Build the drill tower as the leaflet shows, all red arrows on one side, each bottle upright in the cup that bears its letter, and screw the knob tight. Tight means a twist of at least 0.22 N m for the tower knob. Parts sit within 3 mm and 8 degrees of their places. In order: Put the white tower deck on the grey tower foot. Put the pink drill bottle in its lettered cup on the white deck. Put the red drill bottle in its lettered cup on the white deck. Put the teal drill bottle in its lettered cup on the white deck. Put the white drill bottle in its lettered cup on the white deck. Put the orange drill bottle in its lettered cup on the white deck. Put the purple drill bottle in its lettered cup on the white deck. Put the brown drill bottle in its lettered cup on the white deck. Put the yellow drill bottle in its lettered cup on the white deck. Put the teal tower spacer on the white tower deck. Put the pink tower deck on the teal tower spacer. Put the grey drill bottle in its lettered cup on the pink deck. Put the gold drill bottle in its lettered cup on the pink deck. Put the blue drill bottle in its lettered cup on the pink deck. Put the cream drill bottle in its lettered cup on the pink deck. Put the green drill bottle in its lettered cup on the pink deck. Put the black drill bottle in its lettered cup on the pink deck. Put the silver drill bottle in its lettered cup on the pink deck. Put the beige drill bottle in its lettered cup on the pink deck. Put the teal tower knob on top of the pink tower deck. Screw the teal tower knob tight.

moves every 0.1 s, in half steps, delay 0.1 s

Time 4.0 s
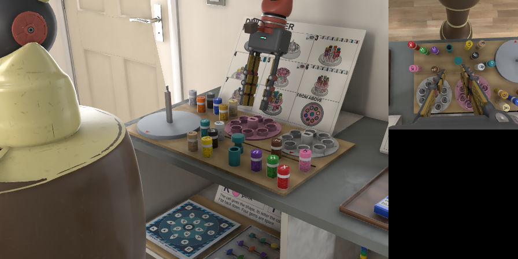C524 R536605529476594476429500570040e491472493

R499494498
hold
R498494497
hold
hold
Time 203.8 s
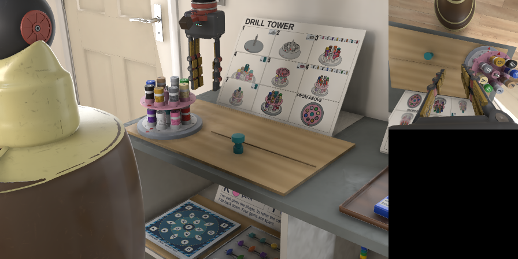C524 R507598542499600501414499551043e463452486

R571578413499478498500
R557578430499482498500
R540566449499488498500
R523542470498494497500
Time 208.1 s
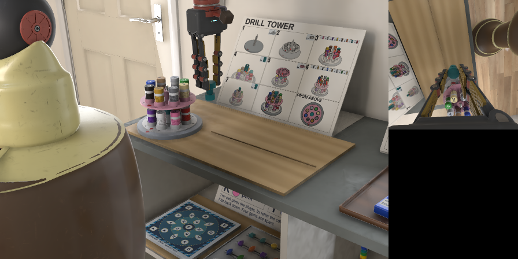C524 R506592541501600500422501437032e462450483

R461466539500430500500
R459482540501430502500
R459492540499430503500
R461498539501430502500
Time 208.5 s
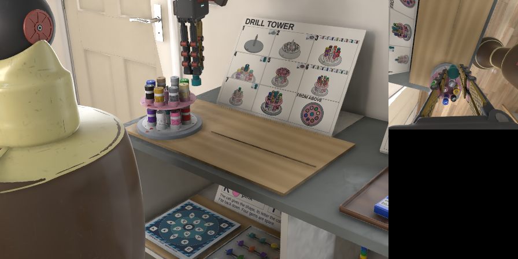C524 R498587550500600500463500407032e456447484

R461498539501432502500
R461496539501432502500
R461494539501430502500
R460496537501430502500
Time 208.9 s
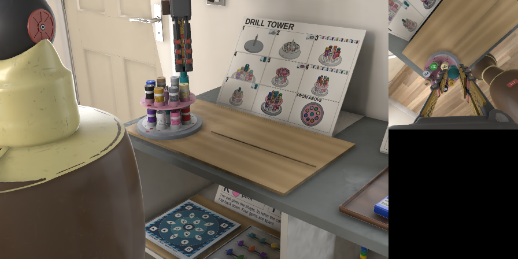C524 R489587560500600499518499402032e453449489

R459498540503430501500
R463500537503434501500
R465502534500438500500
R471508525500450500500
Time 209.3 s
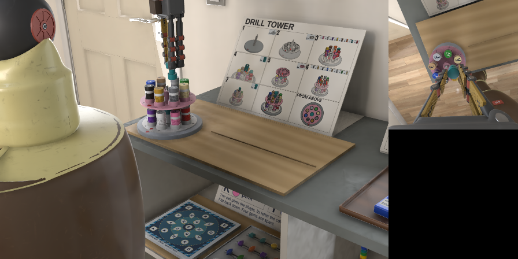C524 R481587568500600500561500421032e450451494

R479510519501464502500
R488508508501480502500
R496504501
R499500498502498499500
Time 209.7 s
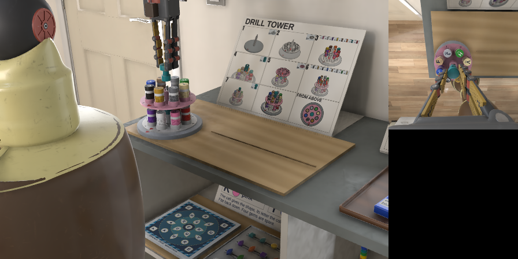C524 R478589571500600500574500433032e449452497

hold
hold
hold
hold
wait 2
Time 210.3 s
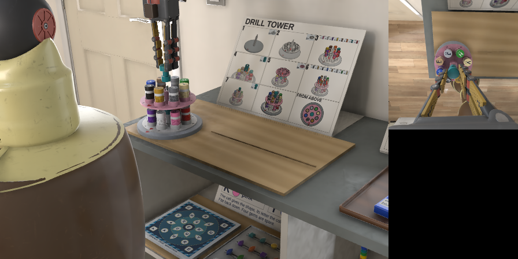C524 R478590572501600500575500433032e449452497

R499500496
R499506496
R501514497
R501516497
R501516497
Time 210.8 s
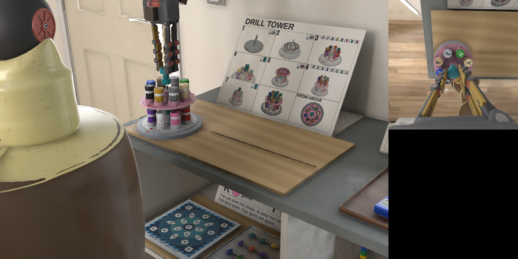C524 R478592571500600500575500433032e450453498

R501514497
R501510497
R501504497
hold
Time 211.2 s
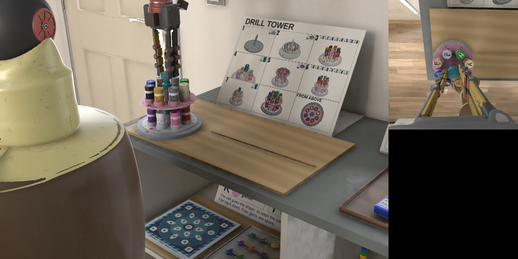C524 R478595571501600500575500433032e450455499

hold
R501500497501544502500
R501500497501590502500
R501500497500612500500
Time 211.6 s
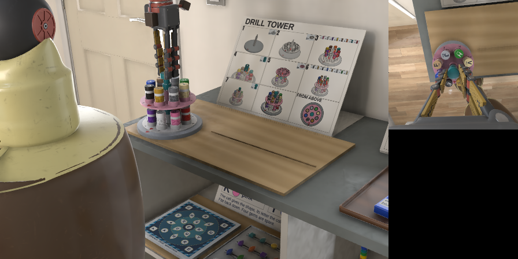C524 R478595571500600500560500420032e450455499

R499500498502614499500
R499500498502614499500
R499500498502614499500
R499500498503614501500
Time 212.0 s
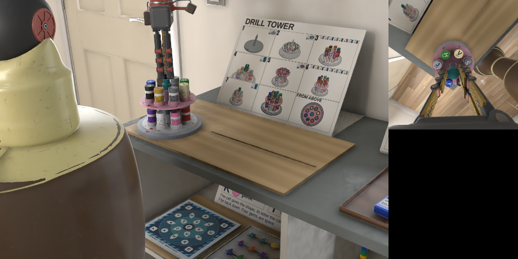C524 R478595571500600500484500401032e450455500

R499500498503614501500
R500500500502614499500
R498500501502614499500
R498500501502616499500
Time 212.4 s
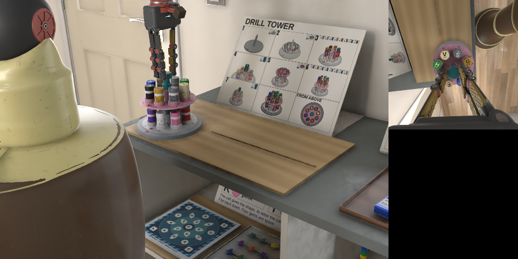C524 R478595571500600499418500443032e451455500

R500500500502616499500
R501500502502614499500
R501500502503614498500
R501500502503614498500
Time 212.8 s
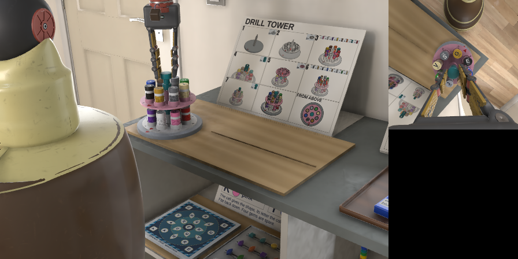C524 R478595571499600499402499521032e451455500

R501500502502614499500
R501500502502614499500
R503500501501616497500
R503500501501616497500
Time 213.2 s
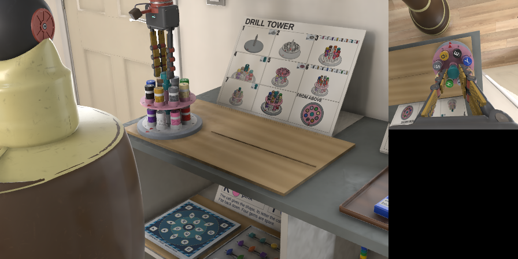C524 R477596571499600500447500585032e451455500

R503500501501614497500
R503500501502614499500
R503500501502614499500
R503500498502614499500
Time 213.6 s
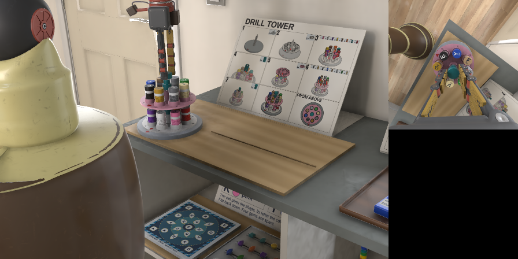C524 R477596571500600500535500594032e451455500

R503500498502614499500
R503500498500614500500
R503500498499614498500
R502500496501614497500
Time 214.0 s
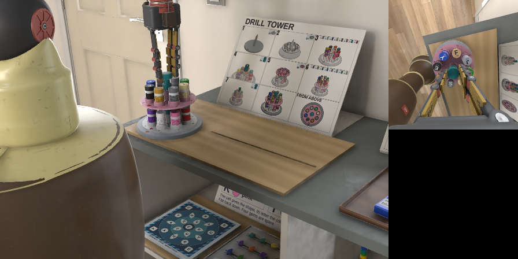C524 R478596571500600500592500540032e451455500

R502500496502608499500
R502500496502570499500
R501500497499528498500
R501500497499506498500
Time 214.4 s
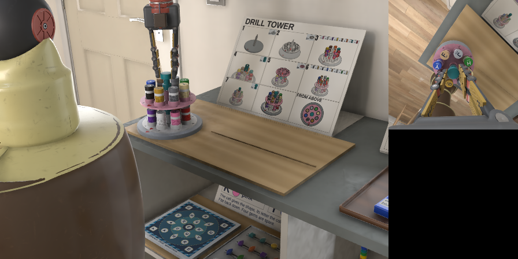C524 R478596571500600500600500490032e451455499

hold
hold
R501500497502500499514
R501500497502500499511
hold
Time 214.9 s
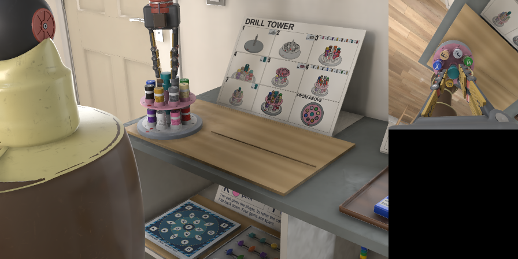C524 R478596571500600500599500489032e451455500

hold
hold
hold
hold
hold
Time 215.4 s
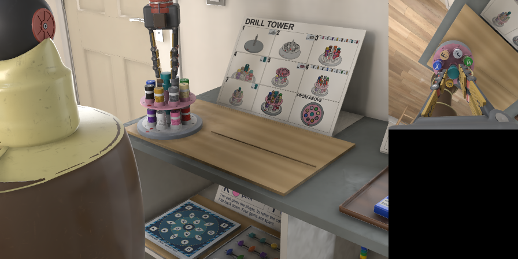C524 R478596572500600500599500489035e451455500

hold
R499496496500500500500
R499496496500492500500
R501496497500454500500
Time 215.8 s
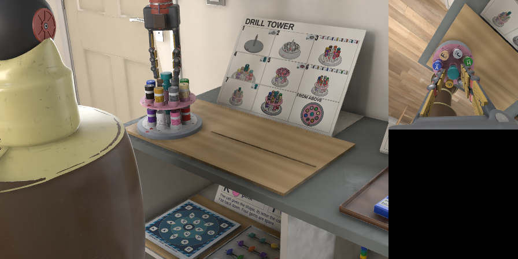C524 R478596571500600500600500491043e451455500

R501496497500412500500
R501496497500390500500
R499496496500386500500
R499496496500386500500
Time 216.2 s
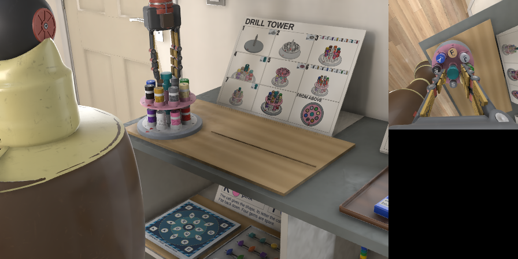C524 R478596572500600500587500549043e451455500

R499496496500384500500
R501496497500384500500
R501496497500384500500
R501498497498386501500
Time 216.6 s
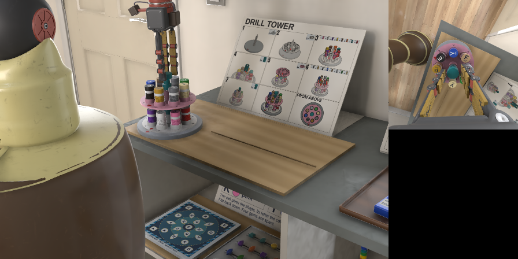C524 R478596571501600500523500597043e450455499

R501498497498386501500
R501496497501386502500
R501496497501384502500
R499496496500384500500
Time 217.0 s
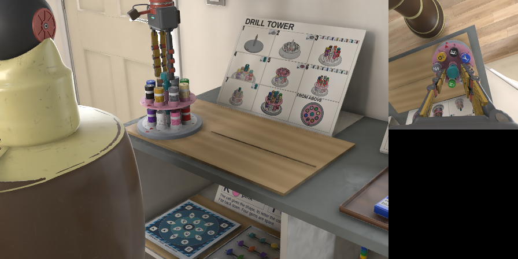C524 R478596571500600500445500583043e451455500

R501496497500384500500
R499496498500386500500
R501496497500386500500
R501498497500386500500
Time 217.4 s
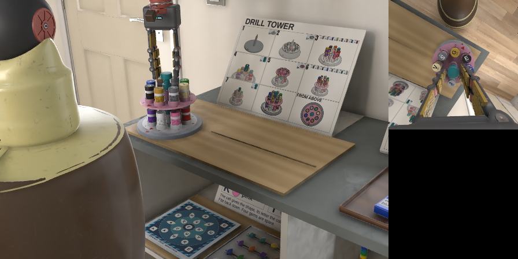C524 R478596571500600500400500505043e451455500

R501496497500384500500
R501496497500384500500
R501496497500384500500
R499496496500386500500
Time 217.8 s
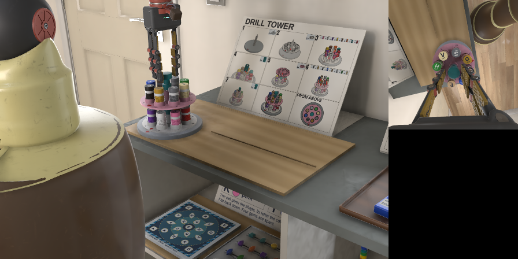C524 R478596571500600500429500430043e451455500

R498496497500386500500
R499496498501386502500
R501498497501384502500
R501498497500384500500
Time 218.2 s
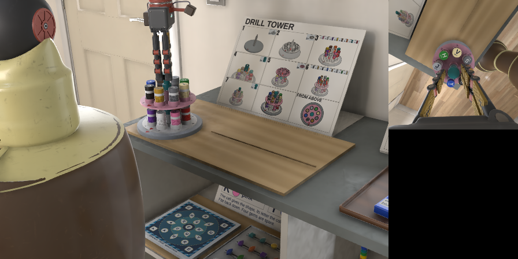C524 R478596571500600500503500400043e451455500

R501496497500384500500
R501496497500386500500
R501496497500394500500
R499496496500430500500
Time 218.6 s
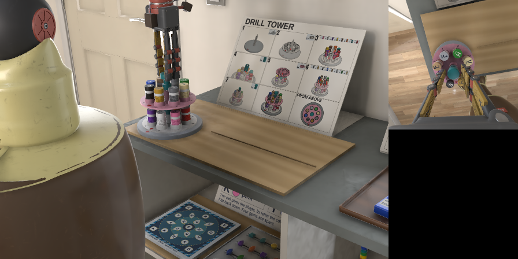C524 R478596571500600500568500426043e451455500

hold
hold
R501496497500500500481
hold
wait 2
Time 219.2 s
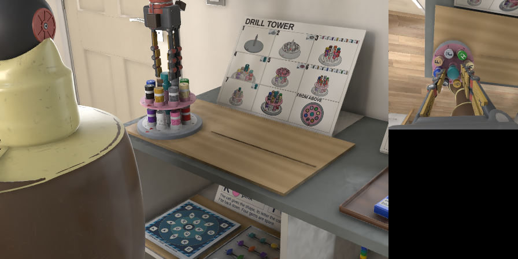C524 R478596571500600500582500443043e451455500

hold
hold
hold
hold
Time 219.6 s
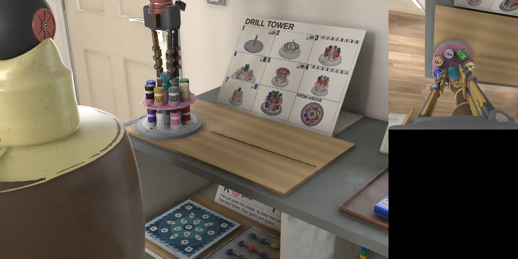C524 R478596571500600500582500443033e451455500

hold
hold
R499498496500546500500
R499498496502592499500
R499498496502614499500
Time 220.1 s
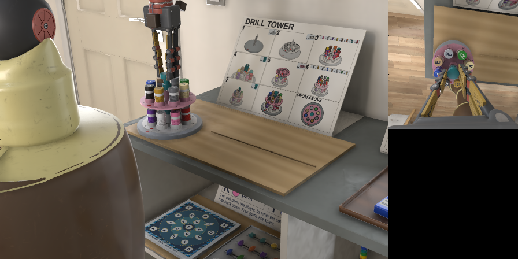C524 R478596571500600500575500434032e451455500

R499498498500616500500
R499498498501616502500
R499498498501616502500
R499498498502616499500
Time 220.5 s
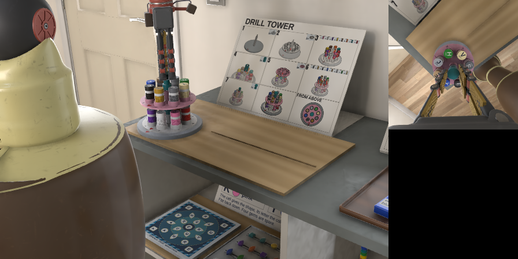C524 R478596571500600500492500400032e451455500

R499498498502616499500
R497498499502616499500
R498498501503616501500
R498498501503616501500
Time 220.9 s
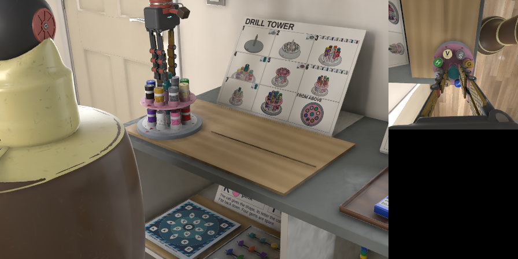C524 R478596571500600499428500430032e451455500

R500498500502616499500
R500498500502616499500
R501498502502614499500
R501498502502614499500
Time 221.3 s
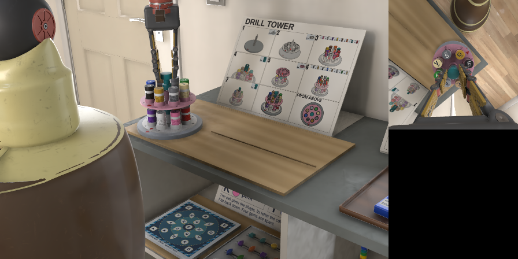C524 R478596571500600499400500506032e451455500

R501498502502616499500
R501498502501616497500
R501498502501616497500
R503496501501616497500
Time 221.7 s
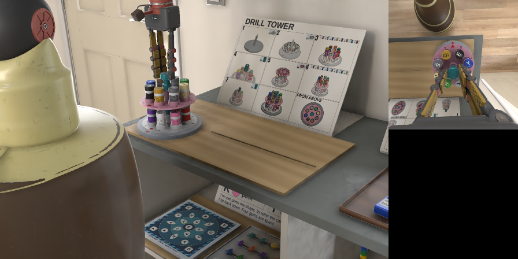C524 R477596571499600499445500583032e451456500

R503496501502616499500
R503496501502616499500
R503496501501616497500
R503496498501616497500
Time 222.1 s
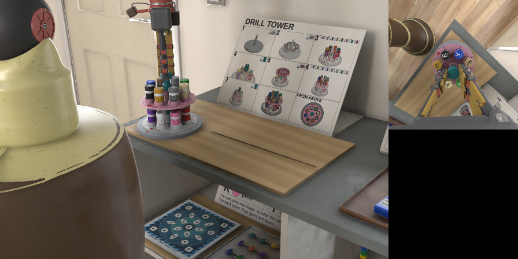C524 R477596571499600500514501599032e451456500

R503496498501616497500
R503496498502616499500
R503496498502616499500
R502496496501616497500
